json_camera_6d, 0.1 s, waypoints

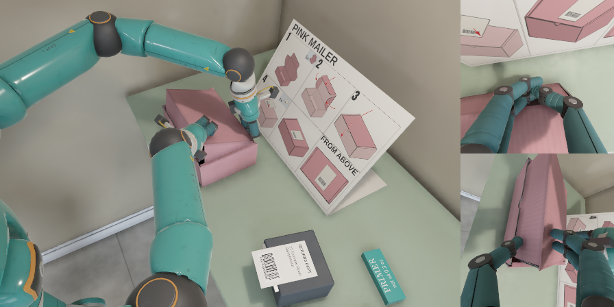R -75 -32 850, 12 -10 99, 61 -78 -15, 45, tips 0 -32 145, 12 29 146, -12 32 146. L 60 -55 941, 18 57 80, 28 75 -59, 0, tips 0 -3 139, 12 1 144, -12 0 145. Base. Camera 763, -1 -64 -77
{"right": {"position": [-0.075, -0.032, 0.850], "rotation": [-0.781, -0.623, 0.037, 0.612, -0.776, -0.151], "gripper": 0.045, "thumb": [0.000, -0.032, 0.145], "index": [0.012, 0.029, 0.146], "middle": [-0.012, 0.032, 0.146]}, "left": {"position": [0.060, -0.055, 0.941], "rotation": [0.943, -0.331, 0.020, 0.277, 0.755, -0.595], "gripper": 0.000, "thumb": [0.000, -0.003, 0.139], "index": [0.012, 0.001, 0.144], "middle": [-0.012, 0.000, 0.145]}, "base": [0.000, 0.000, 0.000]}

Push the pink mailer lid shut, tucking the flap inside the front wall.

{"right": {"position": [-0.079, -0.029, 0.852], "rotation": [-0.768, -0.640, 0.030, 0.633, -0.765, -0.116], "gripper": 0.047, "thumb": [0.000, -0.033, 0.145], "index": [0.012, 0.031, 0.146], "middle": [-0.012, 0.032, 0.146]}, "left": {"position": [0.060, -0.055, 0.942], "rotation": [0.944, -0.328, 0.016, 0.272, 0.754, -0.598], "gripper": 0.000, "thumb": [0.000, -0.022, 0.125], "index": [0.012, 0.020, 0.132], "middle": [-0.012, 0.020, 0.132]}, "base": [0.000, 0.000, -0.001]}
